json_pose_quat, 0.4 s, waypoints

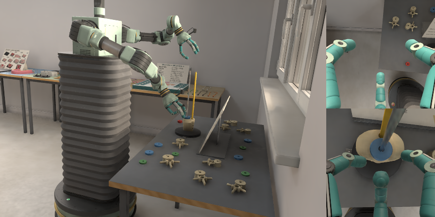R 555 0 91, 64 -6 -77, -34 -92 -21, 53, tips 0 -35 136, 42 24 147, 18 -10 95. L 525 329 436, 58 14 -80, 49 -85 20, 89, tips 0 56 146, 49 -29 147, -39 -23 147. Base. Camera 908 -1460 523, -29 92 -25, 95 31 5
{"right": {"position": [0.555, 0.000, 0.091], "rotation": [0.040, -0.918, 0.202, -0.339], "gripper": 0.053, "thumb": [0.000, -0.035, 0.136], "index": [0.042, 0.024, 0.147], "middle": [0.018, -0.010, 0.095]}, "left": {"position": [0.525, 0.329, 0.436], "rotation": [0.015, 0.909, 0.273, 0.313], "gripper": 0.089, "thumb": [0.000, 0.056, 0.146], "index": [0.049, -0.029, 0.147], "middle": [-0.039, -0.023, 0.147]}, "base": [0.000, 0.000, 0.000]}

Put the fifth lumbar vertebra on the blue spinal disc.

{"right": {"position": [0.530, -0.083, 0.101], "rotation": [0.021, -0.908, 0.250, -0.335], "thumb": [0.000, -0.035, 0.138], "index": [0.041, 0.024, 0.147]}, "left": {"position": [0.524, 0.329, 0.436], "rotation": [0.015, 0.910, 0.274, 0.313], "thumb": [0.000, 0.057, 0.146], "middle": [-0.040, -0.023, 0.147]}, "base": [0.000, 0.001, 0.000]}
